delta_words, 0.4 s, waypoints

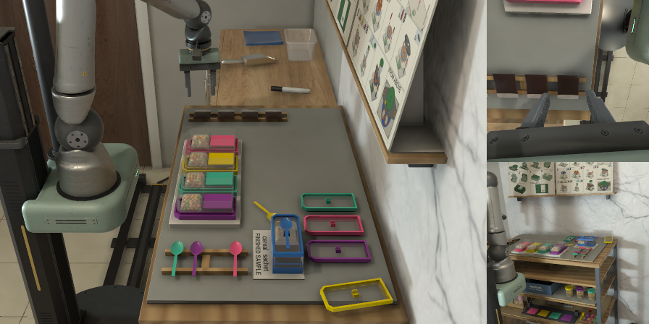R -123 693 1484, 0 100 0, -99 0 -10, 57. Base. Camera 799, 0 53 85, 100 0 0

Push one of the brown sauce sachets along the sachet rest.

R down 35 away 13 cw 7 close 1
